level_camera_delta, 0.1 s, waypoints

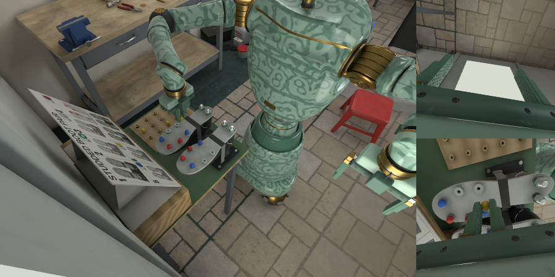R -114 643 551, 0 100 1, 69 -1 72, 14. L 343 524 216, 0 100 0, 69 0 -73, 110. Base. Camera 830, -2 82 58, 100 2 0

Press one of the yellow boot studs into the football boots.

R530500450498500500486 L500500500500500500500 B500500500
